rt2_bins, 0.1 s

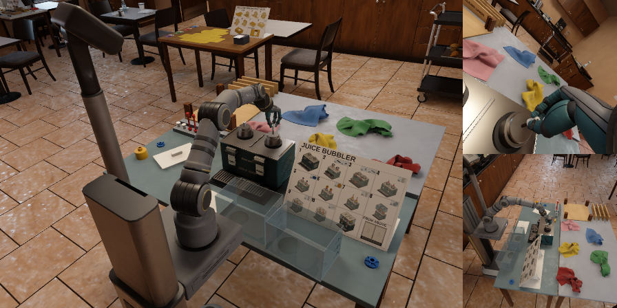R 664 88 270, 0 0 -100, 97 -25 0, 6, tips 13 27 104, 17 44 105, 4 48 106. Base. Camera -460 -610 1005, 64 54 -55, 61 -79 -7

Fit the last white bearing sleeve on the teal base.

0 127 128 127 128 128 128 255 128 128 128 128 128 128 128 128 128 128 128 128
